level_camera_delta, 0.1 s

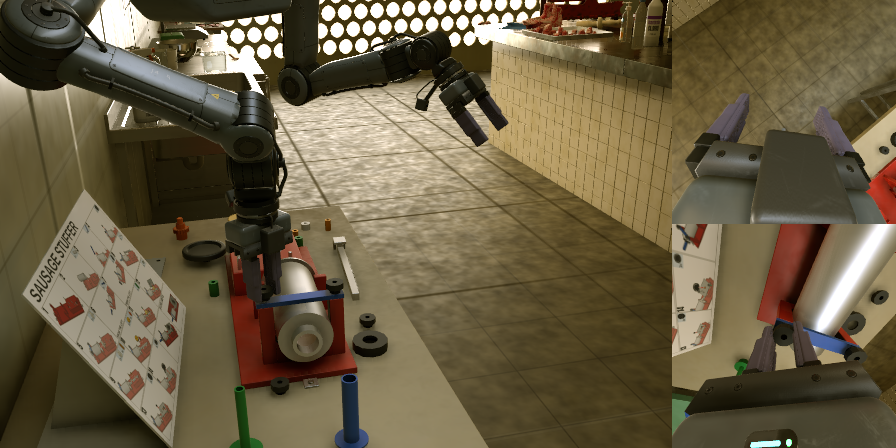R -135 496 985, 0 100 0, 74 0 67, 27. L 307 354 1397, 57 77 -30, -57 10 -81, 94. Base. Camera 643, -1 37 93, 100 4 0

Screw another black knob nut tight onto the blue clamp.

R499499501500541500512 L500500500 B500500500
